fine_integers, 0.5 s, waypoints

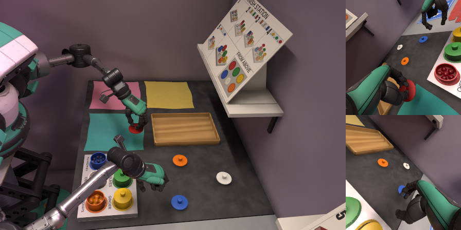R 589 -219 889, -1 0 -100, 97 26 -1, 36, tips 15 21 125, 24 73 125, 7 72 125, -10 40 66, -22 39 59. L 544 77 901, 1 1 -100, -90 43 0, 8, tips 14 -33 124, 23 -54 125, 6 -58 125, -10 -43 56, -22 -42 51. Base. Camera 520 -799 1694, 15 76 -64, 99 -12 10
58948,-21901,88876,-19077,-24857,44,3612,1476,2134,12478,2359,7257,12530,654,7235,12532,-977,4022,6585,-2150,3909,5947,54424,7739,90120,-16658,26498,46,809,1390,-3288,12414,2326,-5361,12457,579,-5833,12458,-1000,-4314,5561,-2183,-4162,5060,0,0,0

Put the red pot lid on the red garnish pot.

67225,-22040,86438,-20522,-23743,17,3672,1480,2177,12393,2356,7262,12527,651,7192,12504,-992,4081,6544,-2114,3917,5922,51697,1463,89922,-16554,26569,24,0,1263,-4290,12119,2324,-5256,12456,579,-5043,12161,-1013,-4341,5540,-2118,-4080,5115,-59,5,-1
